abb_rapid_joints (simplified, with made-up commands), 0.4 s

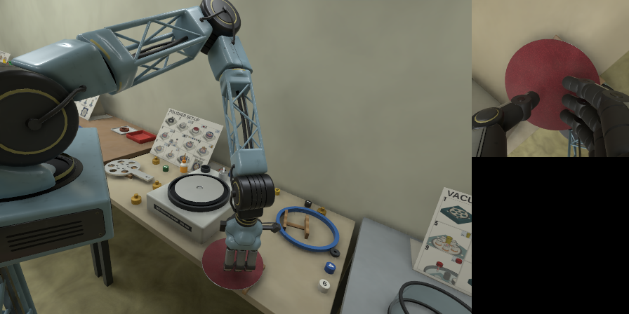R joints -30 66 -46 134 108 55 14, 499 -45 69, 11 20 -97, -46 -86 -23, 35, tips 0 -29 176, 30 27 178, 0 29 178, -30 28 178. Torso joints 647. Base. Camera 162 -456 630, 52 75 -41, 85 -51 13
MoveAbsJ [-29.7,65.6,-46.2,134.5,108.0,55.0,14.0], v10, fine, tool0;
g_MoveTo 34.7;
Set_thumb [0.0,-29.5,175.6];
Set_index [30.3,26.6,178.1];
Set_middle [0.0,28.5,177.7];
Set_ring [-30.3,28.1,177.6];
Set_torso [646.8];
Set_base [0.0,0.0,0.0];

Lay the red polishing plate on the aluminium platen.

MoveAbsJ [-13.5,68.6,-43.0,138.8,113.1,72.9,-0.5], v200, fine, tool0;
g_MoveTo 17.0;
Set_thumb [0.0,-20.2,173.1];
Set_index [30.3,21.4,177.5];
Set_middle [0.0,22.6,176.7];
Set_ring [-30.3,23.2,176.8];
